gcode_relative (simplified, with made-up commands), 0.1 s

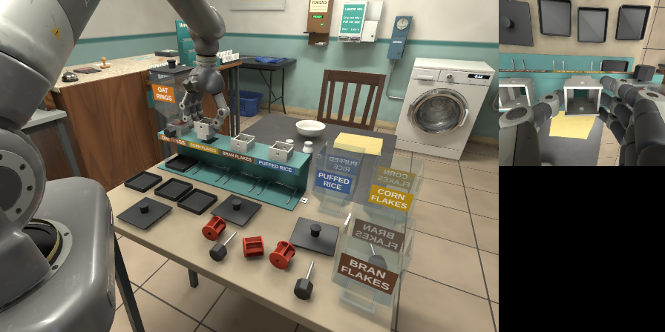R 446 543 201, -6 5 -100, -59 80 8, 53, tips 0 -38 176, 30 37 178, 0 38 178, -30 37 178. Base. Camera 224 -300 512, 35 80 -48, 91 -40 0

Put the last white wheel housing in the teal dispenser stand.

G91 G1 X1.7 Y0.6 Z-0.2 A0.0 B0.0 C0.0 S37.7
